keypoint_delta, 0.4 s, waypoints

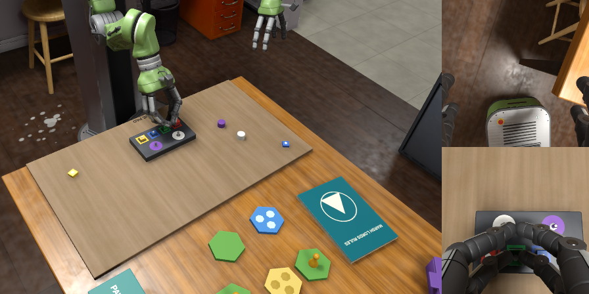R -89 756 831, 30 89 -35, -77 0 -64, 0, tips 18 -6 146, 18 7 146, -18 11 147, -18 -11 148. L 222 733 1236, 8 97 -24, -54 -15 -83, 126, tips 18 74 147, 18 -74 147, -18 -74 147, -18 74 147. Camera 832, 5 71 70, 100 -7 0

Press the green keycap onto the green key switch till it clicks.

R500506499503500503496500497t500502499i500497499m500493497r500508496 L500500500
